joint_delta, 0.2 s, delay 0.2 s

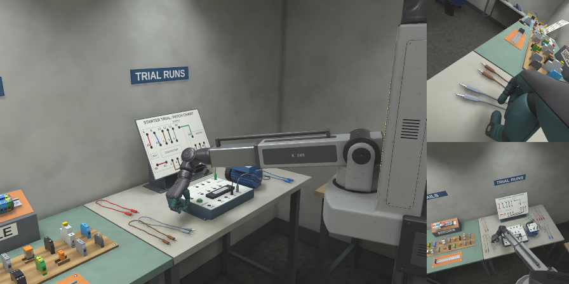R joints -3 81 168 39 -80 -75, 671 153 49, -17 5 -99, 27 96 0, 2, tips 17 33 104, 18 62 105, 6 37 87, -8 32 78, -18 32 70. Torso joints 704. Base. Camera 34 1213 667, 41 -88 -26, -91 -42 -1

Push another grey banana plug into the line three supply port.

R496485503506513494500t500500500i500500500m500500500r500500500l500501501 B500500500
